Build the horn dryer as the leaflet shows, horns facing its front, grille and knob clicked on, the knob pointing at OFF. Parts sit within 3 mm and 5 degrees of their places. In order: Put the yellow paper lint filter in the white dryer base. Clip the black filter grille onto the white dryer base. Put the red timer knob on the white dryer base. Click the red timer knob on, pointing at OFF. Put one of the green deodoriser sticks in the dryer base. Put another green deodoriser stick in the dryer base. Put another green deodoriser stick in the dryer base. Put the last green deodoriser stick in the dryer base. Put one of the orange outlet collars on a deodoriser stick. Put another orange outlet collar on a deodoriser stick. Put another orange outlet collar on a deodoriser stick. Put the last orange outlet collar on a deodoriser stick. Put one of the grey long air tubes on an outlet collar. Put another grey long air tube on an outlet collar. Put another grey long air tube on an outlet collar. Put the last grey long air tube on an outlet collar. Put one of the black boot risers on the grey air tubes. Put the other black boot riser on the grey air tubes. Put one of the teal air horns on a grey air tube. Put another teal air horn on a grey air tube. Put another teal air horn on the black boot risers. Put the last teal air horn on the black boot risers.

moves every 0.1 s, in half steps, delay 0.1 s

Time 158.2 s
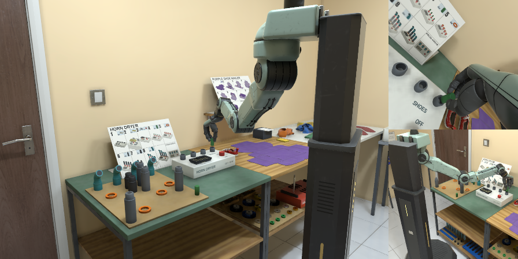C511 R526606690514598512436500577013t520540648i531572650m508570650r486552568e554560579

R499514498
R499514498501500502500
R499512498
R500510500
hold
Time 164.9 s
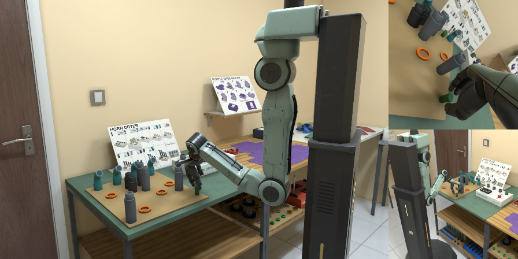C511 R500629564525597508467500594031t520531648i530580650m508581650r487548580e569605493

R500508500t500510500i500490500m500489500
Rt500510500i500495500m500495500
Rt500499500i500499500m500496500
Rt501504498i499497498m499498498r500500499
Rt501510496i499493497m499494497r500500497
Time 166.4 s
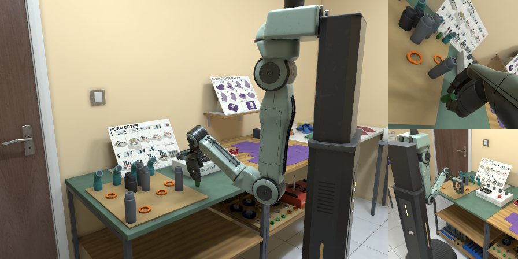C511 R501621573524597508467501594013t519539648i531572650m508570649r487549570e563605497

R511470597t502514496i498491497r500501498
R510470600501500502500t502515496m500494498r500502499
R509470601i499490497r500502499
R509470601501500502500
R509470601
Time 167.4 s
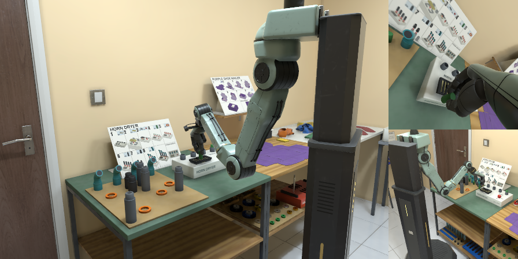C511 R507604629521598506467501594012t519539648i531572650m508570649r486552568e544594536

R508470600
R508470600503500503500
R508470600503500503500
R508470600
R509470598503500503500
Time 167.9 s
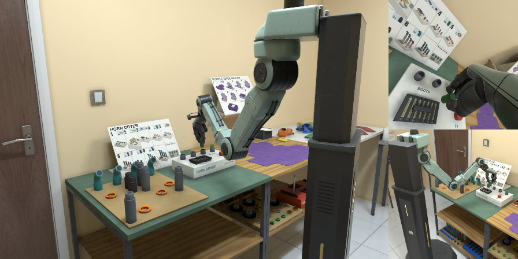C511 R509597654520598506466501594012t519539648i531572650m508570649r486552568e541583553

R508472594
R506484577501500502500
R502500557
R501526534
R499548517
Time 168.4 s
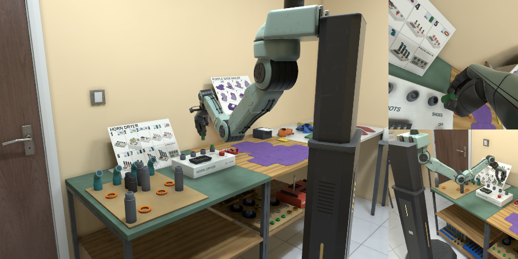C511 R511593676519598505466502594012t519539648i531572650m508570649r486552568e541567570

R498552504
R497544500
R497534497501498502500t502512496i498491497m500496498
R499522498t502509498i498493498m500497499
R500512500t502509497
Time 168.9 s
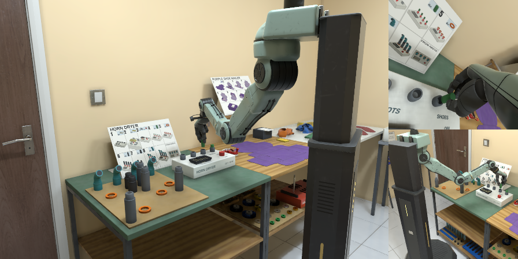C511 R511605677518598506465501594013t520539648i531572650m508570649r486552568e542570568

hold
R499500498
hold
hold
hold
R499504498504500499500
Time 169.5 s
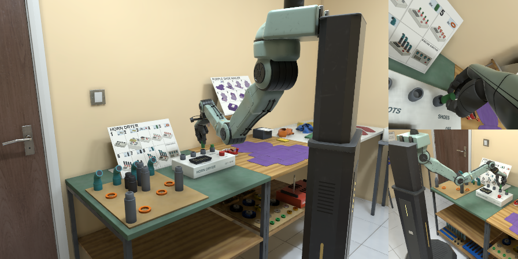C511 R511606677518598506465500594013t520539648i531572650m508570650r486552568e542570568

R497510497507500496500
R496514495506500498500
R497514497504500499500
R499514498
R500512500502500499500
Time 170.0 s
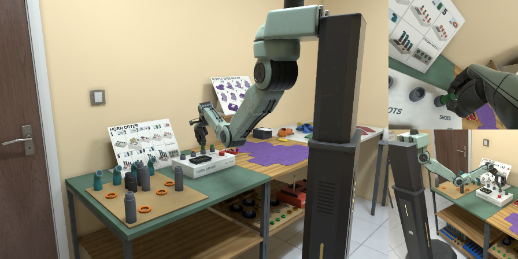C511 R510608677520597510465497594013t520539648i531572650m508570650r486552568e542573565

hold
hold
hold
R500504500
R500512500
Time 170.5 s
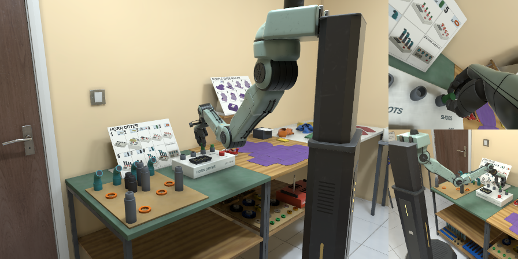C511 R510610677520597511465496594013t520539648i531572650m508570650r486552568e542573565

R502520499
R502522499
R500518500
R499514498
hold
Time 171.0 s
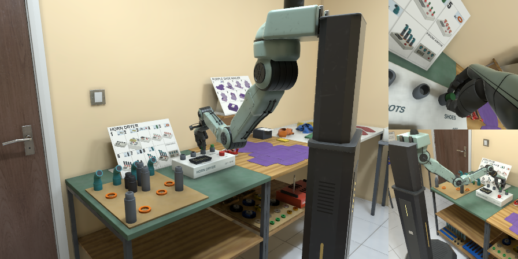C511 R511615677520597511465497594013t520539648i531572650m508570650r486552568e542574564

Rt501510498i499491497
Rt502512497
Rt502514496i498489496m500496498
Rt502511497i498492497
Rt501504499i499497499m500499499
R500500500t500499500i500501500m500501500
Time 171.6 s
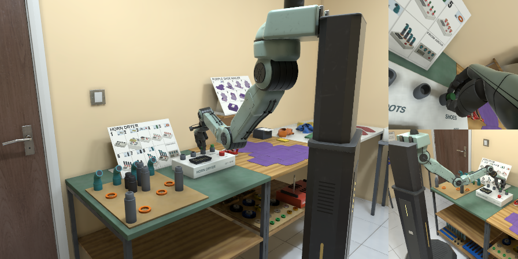C511 R510615677520597511465496594013t519539648i531572650m508570649r486552568e542574564

hold
R500498500t500499500i500501500m500501500
Rt500499500i500501500m500501500
Rt500497500i500503500m500503500
Rt500493500i500508500m500509500r500498503
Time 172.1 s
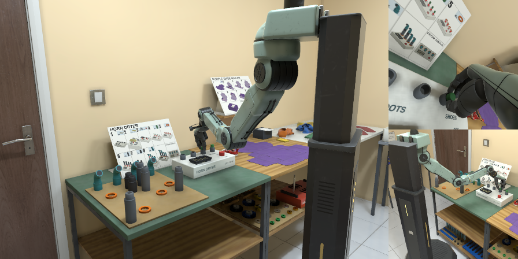C511 R510615677520597511465497594017t519537648i531574650m508572650r486552568e542574564

Rm500510500r500497507
Rt500496501i500504500m500506501r500497508
R500498500t500500501r500498508
R500490500i500499500
R500480500m500499500r500500503
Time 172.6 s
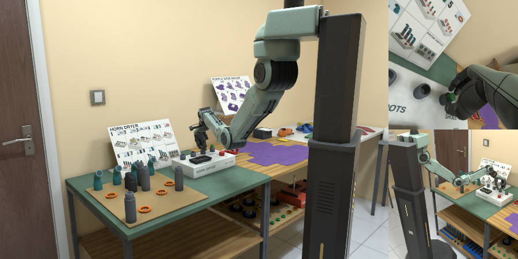C511 R510615677520597511465497594031t519531649i531581650m508581650r487548576e542574564

R500476500r500500502
R500478500
R500486500
hold
hold
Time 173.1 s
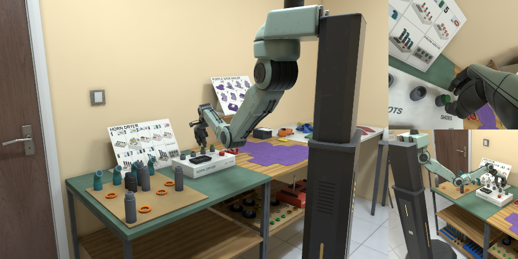C511 R510610677520597511465496594030t519532649i531581650m508580650r487548580e542573565

hold
Rt500495501i499507502m499496497
Rt500482502i497521503m498481483
Rt500467501i492534501m499472461
Rt501463498i494534497m500479454
Rt501472496i493524495m501492459
Ri495511497m501499481
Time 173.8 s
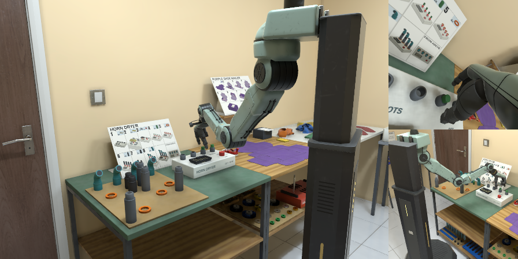C511 R510610677520597511465496594063t519502651i524614652m507553613r487548580e542573565

Rm501498492
Rm500500496
hold
Rm500501498
hold
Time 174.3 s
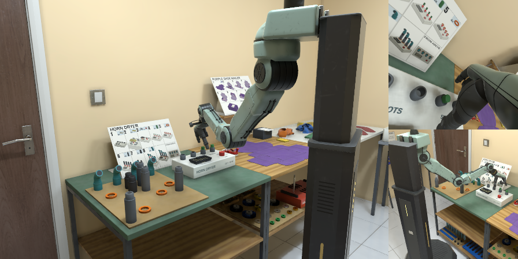C511 R510610677520597511465496594082t520487647i520625648m508553590r487548580e542573565

hold
R491498492500498500500t500509502i500491502
R477498483500496500500t500512502i500487502
R458496470502492499500t500514501i500486501
R440494459500488497500t500511500i500488500
R425494448500486497500t500509500i500490500
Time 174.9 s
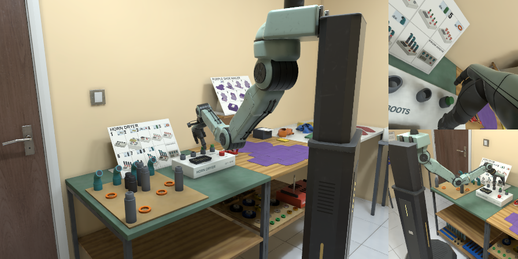C511 R504609672520597513461496592062t520500649i520610650m508552590r487548580e539576561

R414496442500484497500t500509500i500490500
R413494440500484497500t500510500i500489500
R415494439500484497500t500510500i500489500
R415494439500484497500t500509500i500489500
R413494440500484497500t500509500i500489500
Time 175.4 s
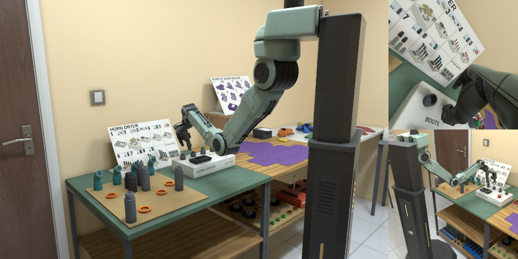C511 R480608656521596517447497585039t520515649i520593650m508552590r487548580e530579552

R413494440500482497500t500509500i500493500
R413494440500482497500t500510500i500494500
R416494441502484499500t500501500i500498500
R416492441502484499500t500503499i501492499m500500499r500500499
R413492440500482497500t500501500i500498500m500501500r500501500
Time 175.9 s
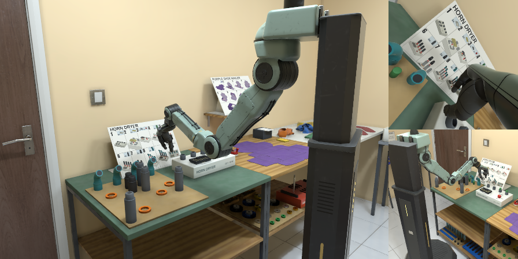C511 R458606641521596521435497576023t520526649i520584650m508552590r487548580e522579547

R413494440500482497500t500505500m500501500
R415494439500484497500t499504500m500500501r500500501
R416494441502484499500t500506499i501494499m500500499r500500499
R414494442502484499500t500502500i499500500m500499500r500499500
R414494442502482499500i500501500
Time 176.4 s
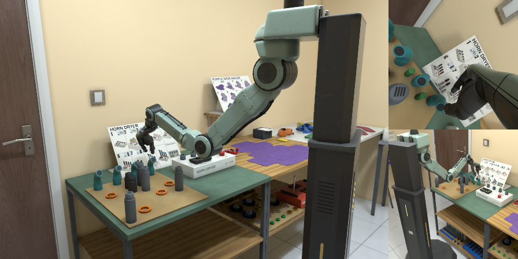C511 R432604622520595526423499563016t520531648i521579650m508553589r487549579e509574540

R417496442499482498500i499503500m500500501
R423500445499484498500
R442518458502488499500
R461540471500492500500
R480560486
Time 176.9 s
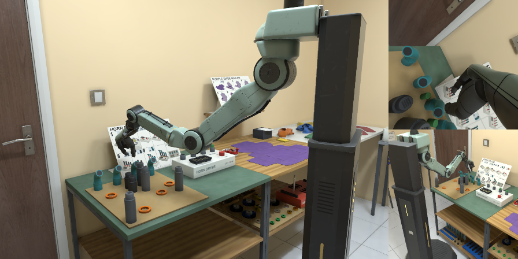C511 R413605609519594529415501553017t520531649i520581650m508553590r487548580e501569536

R493572495
R499564498501500502500
R500546500
R503532500
R503522500
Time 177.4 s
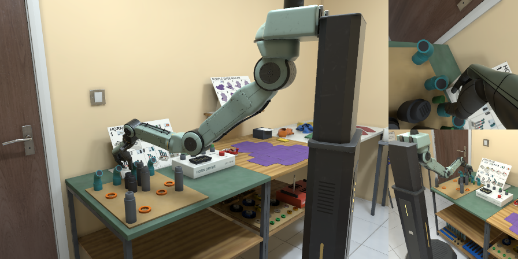C511 R410621607518594529414501551017t520531649i520581650m508553590r487548580e501570534

R501510502
R500502500
hold
hold
R500506500
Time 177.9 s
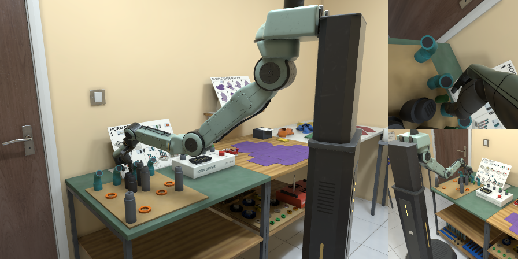C511 R410624607518594529414500551017t520531649i520581650m508553590r487548580e502571534

R500512500
R501522502500498500500
R501526502t500503500i500499500
R500522500t500506500i501496500
R500516500t500509500i501492501
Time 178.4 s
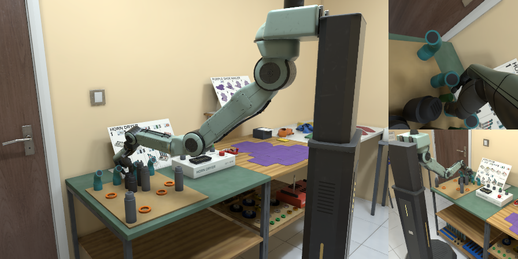C511 R410629607518594529414500551016t520532649i520581650m508553590r487548580e502571534

Rt500505500i501490501
R500502500t500505500i500495500
Rt500504499i500496498
Rt501511496i502490496m500500497r500501498
Rt502517494i503484494m500499496r500500496
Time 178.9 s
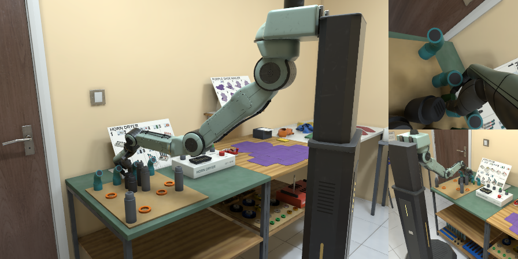C511 R410631607518594529414500551006t519538649i521574650m508553589r487548579e502571534

Rt502519494i503482494
R500498500t502518495m500500496r500500496
R500490500m500500496r500500497
R500480500m500500496r500500497
R500470500m500500496r500501497
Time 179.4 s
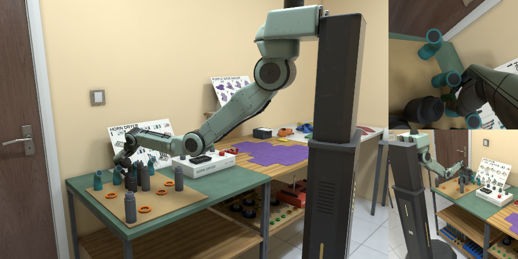C511 R410629607517594530414500551005t519539648i521574650m508552583r487548573e502571534

R500458500
R500436500m500500496r500501497
R501418502
R503404503m500500497r500501497
R508402506
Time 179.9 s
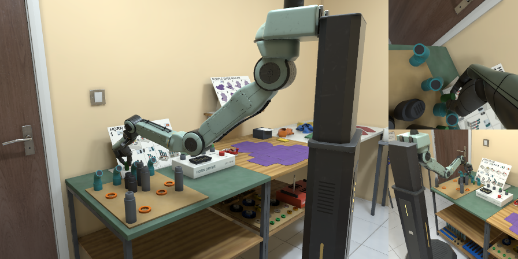C511 R410609608517594530414499551005t519539648i521574650m508552578r487550569e501570535

R524414516m500501498r500501498
R544434528
R562460544
R577484552
R586500558
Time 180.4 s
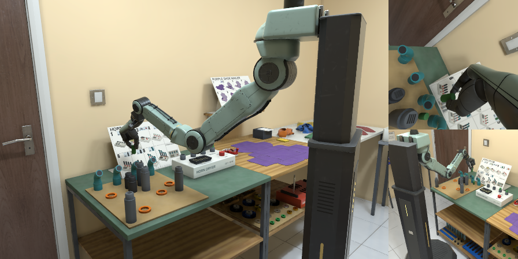C511 R424594617517594530414499550005t519539648i521574650m508553576r487551567e506571540

R587508560
R587510560
R587512557
R587512557
R587510557
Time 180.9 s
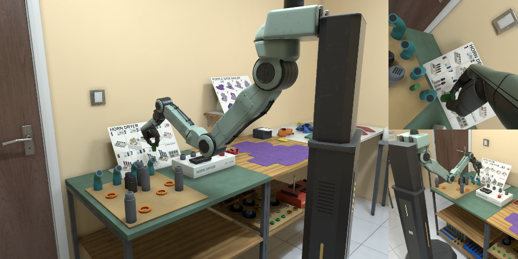C511 R446597631517594530414500550005t519539648i521574650m508553576r487551567e517576546

R587510557
R587512557
R586510558
R586510558
R587512557
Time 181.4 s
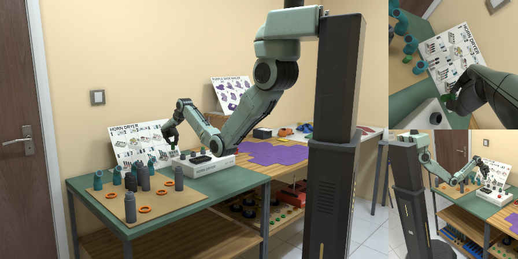C511 R470600647517594529414500551005t519539648i521574650m508553576r487551567e529579552

R586512555
R582510554
R573508550
R556508539
R537512524
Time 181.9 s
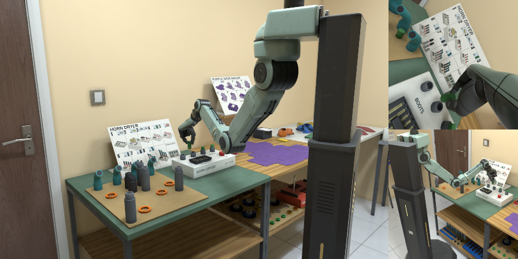C511 R492603662517594529414500551005t519539648i521574650m508553576r487551567e540578559

R519516510
R507516502502498499500
R500510500
hold
R500500500
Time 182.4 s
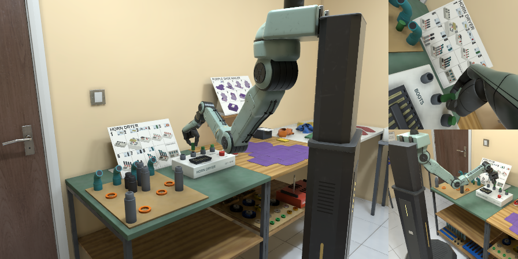C511 R496606665517594530413500550005t519539648i521574650m508553576r487551567e543578560

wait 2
R500504497503500503500
R502508496505500503500
R500512497504500502500
R500514497503500503500
R500516497501500502500
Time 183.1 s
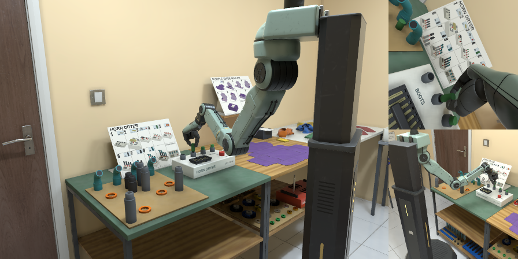C511 R496608664516593532413498550005t519539648i521574650m508553576r487551567e544580558

R500510500
R500504500
R500502500t503518495m500501500r500501500
hold
hold
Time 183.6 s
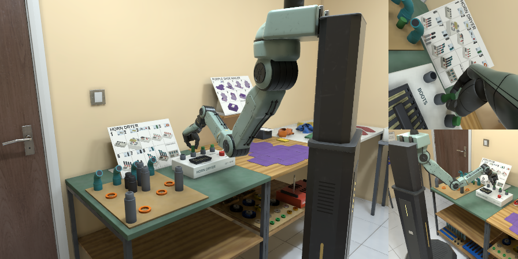C511 R496610664515593533413497550005t519539649i521574650m508553576r487551567e544581557

R500504500
R500510500
R500518500
R500522500
R500520500
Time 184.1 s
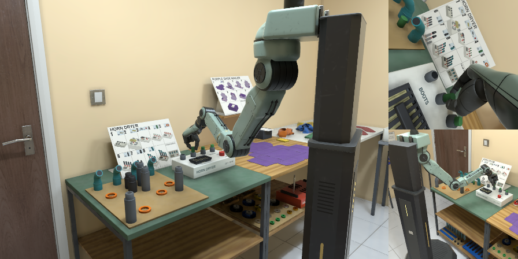C511 R496613664515593533413497550006t520539649i521574650m508554576r487552567e544581556

R500514500
R499508498
hold
hold
R500502500
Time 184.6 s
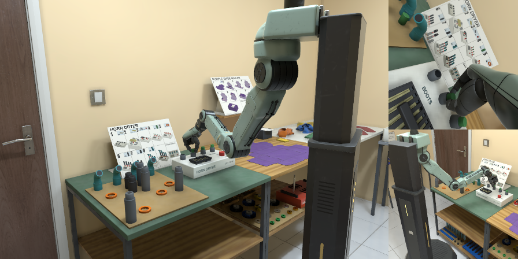C511 R496616664515593533413497550006t519539649i521574650m508554576r487552567e544582556

Rt503513496i502487496
Rt501505499i501496499
R500500500t500499500i500501500
R500498500
Rt500499500
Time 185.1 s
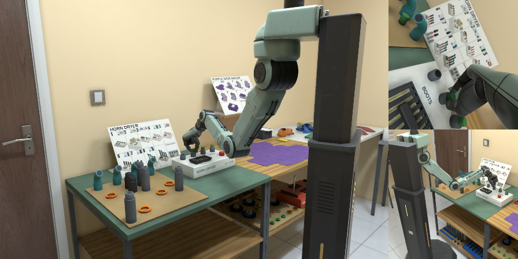C511 R496615664515593533413497550008t519538649i521576650m508554576r487552567e544582556

R500498500t500499500i500500499
Rt500497500i499503500
Rt501493500i499506500m500499503r500499503
Rt500494500m500499504r500499506
Rt500497500i499502500m500499509r500499506
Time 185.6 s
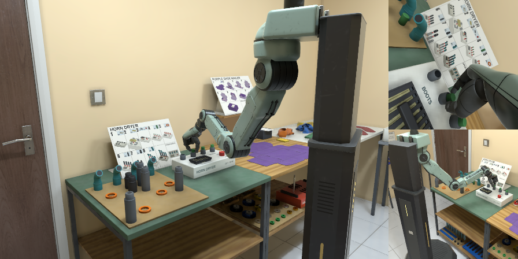C511 R496615664515593533413497550016t519532649i520581650m508553578r487551570e544582556

R500498500m500500505r500499507
R500488500i500499500r500499506
R499476498t500499500i500501500m499500503r500498505
R488472492499502498500r500499503
R472476480499506498500
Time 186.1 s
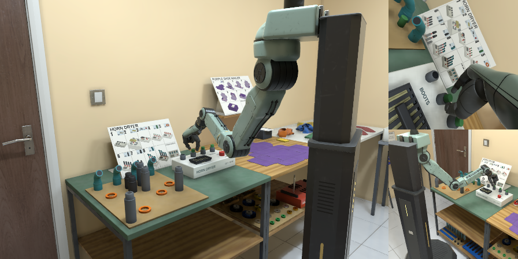C511 R495611663516593532414497550018t519531649i520582650m508553586r487548579e543581556

R448482465497508497500i500499500m500500503
R429488453495512494500i500499500
R416490446495514494500m500500503
R412490442495514494500
R410490440495516494500
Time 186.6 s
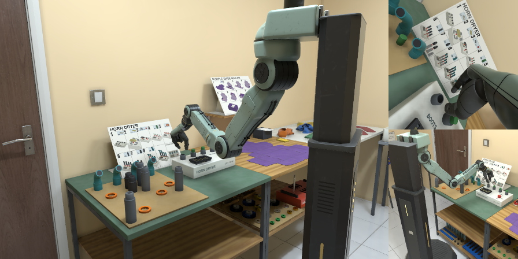C511 R476608650523594526420503560018t519530649i520582650m508552589r487549580e532580551

R410488440493516495500
R410490440493514495500
R412490442495514494500
R412490439495514494500
R410490440495514494500
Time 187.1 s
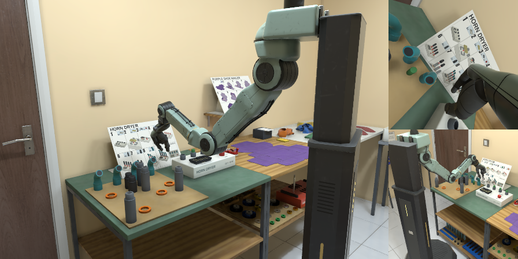C511 R451605633531593517430511571018t519530649i520582650m508552589r487549580e515574547

R413492443493514495500
R420496448493514495500
R436512458496512495500
R457534469499508498500
R477558483
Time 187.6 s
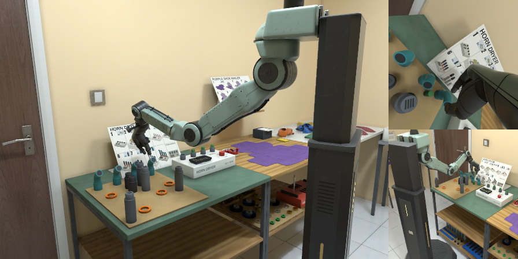C511 R432607619537592509440517578018t519530649i520582650m508552589r487549580e500563544

R491574492
R499566498
R501548502
R501532502
R501522502500500500500
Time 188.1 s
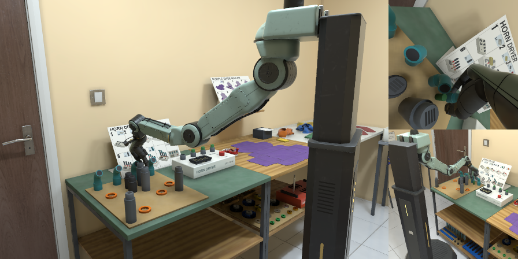C511 R431623618537592508440517578018t519530649i520582650m508552589r487549580e501564542

R500510500
hold
R500500500
hold
hold
R500506500
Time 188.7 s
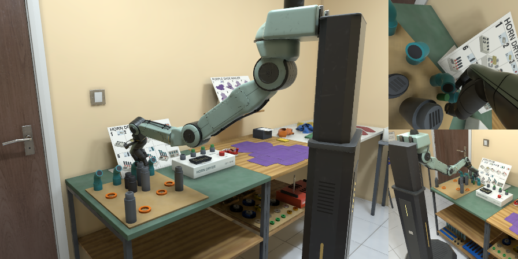C511 R431624619537592508440517578018t519530649i520582650m508552589r487549580e500564543

R500512500
R500520500
R501526502t500502500i500498500
R503524500t500506500i500494500
R502516499t500509500i501491500
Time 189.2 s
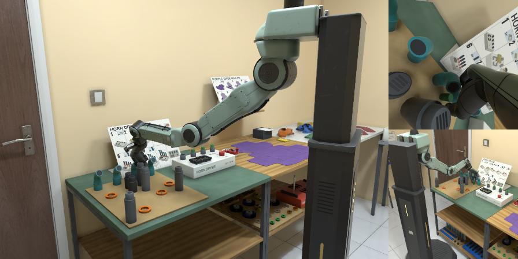C511 R431630619538592508440517578015t519532649i520580650m508552589r487549580e500564543

Rt500508500i500494500
Rt501505499i501494499m500500499r500500499
Rt501510496i502489496m500500497r500500497
Rt502516495i503482494m500500496r500500496
Rt502516495m500500496
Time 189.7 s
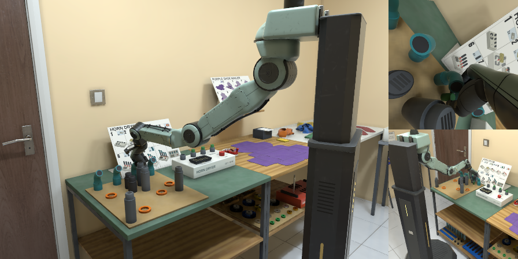C511 R431631618537592508440517578006t519538648i521574650m508553588r487549578e500564543

Rt502516495m500500496r500500497
Rm500500496r500500497
R500490500t502516495m500500496r500500497
R500480500m500500496r500501497
R500468500m500500496r500501497
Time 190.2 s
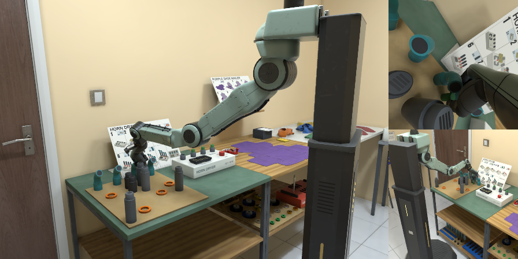C511 R431628619537592509440517578005t519539648i521574650m508553581r487549572e501565542

R500456500
R500432500m500500497r500501497
R501412502
R505400503m500501498r500501498
R514402509
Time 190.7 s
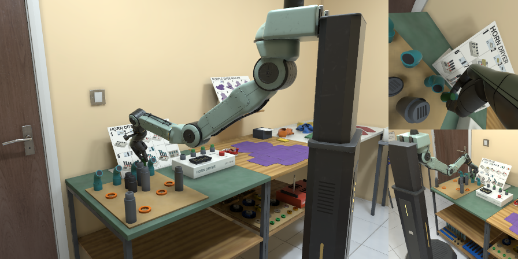C511 R431608619537593509440516578005t519539648i521574650m508553577r487550568e500564543

R530420522
R547444533
R566474545r500501499
R583498555499500498500
R588512558
